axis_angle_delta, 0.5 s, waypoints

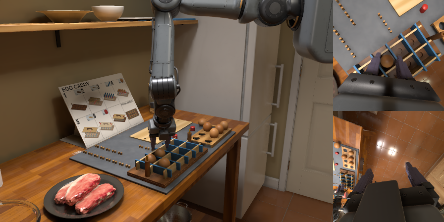R 390 -29 443, 0 0 -100, 0 -100 0, 94. L 49 614 92, 45 13 -88, 27 -96 0, 44. Base. Camera -992 520 559, 95 6 -30, 6 -100 -1

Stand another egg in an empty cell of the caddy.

right position: 0.0 0.0 0.0
left position: 5.9 -5.6 5.0; rotation: -0.87 -0.48 0.05 0.6; gripper: 5.4
base: 0.0 0.0 0.0
